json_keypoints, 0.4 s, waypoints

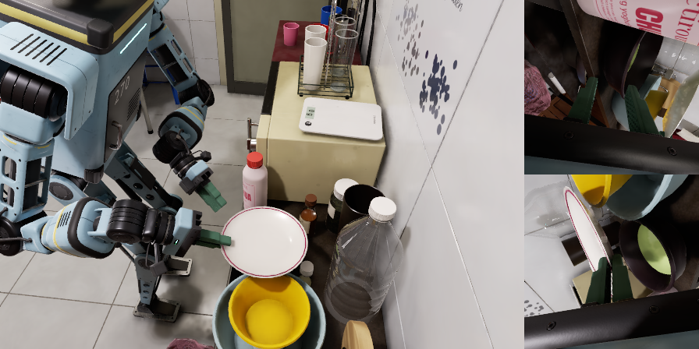R 413 -356 187, 87 19 -46, -46 -4 -89, 4. L 355 -169 98, 70 -44 -56, 48 -29 83, 36. Camera 547 -829 850, -8 72 -69, 99 11 0
{"right": {"points": [308.5, -378.6, 241.9, 418.3, -355.4, 197.7, 407.1, -356.4, 176.1]}, "left": {"points": [271.1, -116.0, 164.7, 368.8, -176.8, 120.7, 341.9, -160.7, 74.3]}}

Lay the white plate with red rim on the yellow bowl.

{"right": {"points": [319.1, -456.2, 235.5, 431.2, -440.7, 194.2, 422.7, -440.8, 176.1]}, "left": {"points": [271.1, -115.9, 164.9, 368.9, -176.7, 120.9, 342.0, -160.6, 74.5]}}
